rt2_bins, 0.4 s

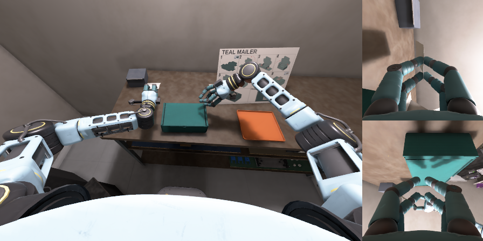R 546 -83 934, -4 70 -71, -100 -6 0, 7, tips 19 -12 131, 19 12 131, -19 12 131, -19 -12 131. L 599 184 947, 97 10 -20, 20 0 98, 0, tips 18 7 130, 19 -4 129, -19 -4 130, -19 7 131. Base. Head 4 56. Camera 125 5 1379, 55 3 -83, 6 -100 0

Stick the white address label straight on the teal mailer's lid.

0 128 128 128 128 128 128 238 128 128 128 128 128 128 128 128 128 128 128 128 92 71 125 129 129 127 255 128 128 128 128 128 128 128 128 128 128 128 128 128 128 128 128 128
